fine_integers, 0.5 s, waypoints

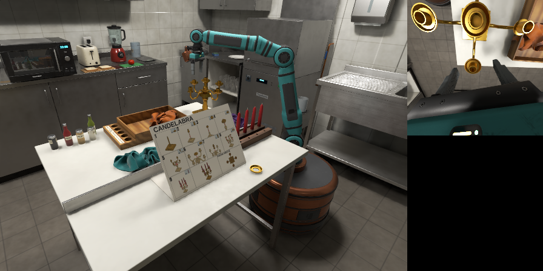R 689 318 282, 0 0 -100, -7 100 0, 78. Base. Camera -337 1586 663, 53 -70 -47, -79 -61 2
68926,31752,28163,-1082,31374,36,7837,0,0,0

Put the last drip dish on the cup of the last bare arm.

49525,38843,30529,-3586,31221,5,7837,15,-9,-2
